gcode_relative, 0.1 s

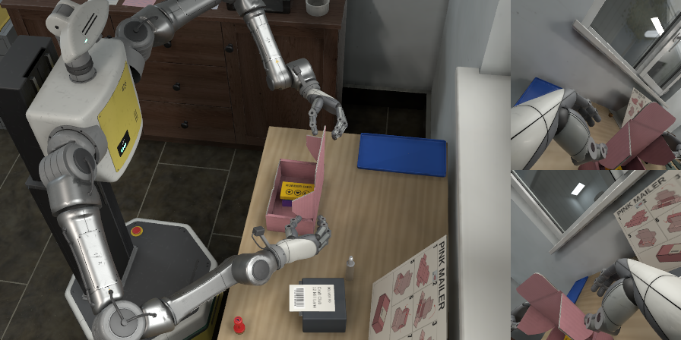R 640 -113 895, 1 95 -30, 100 -1 0, 40, tips 14 22 134, 24 79 135, 7 79 135, -11 80 131. L 641 217 895, 0 -95 -31, -100 0 0, 40, tips 14 -23 134, 25 -79 136, 7 -79 135, -11 -80 131. Base. Camera 777 -1094 2259, -17 63 -76, 98 19 -6

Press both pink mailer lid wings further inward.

T2 G91 G1 X0.0 Y0.0 Z0.0 A0.0 B0.0 C0.0 S40.5
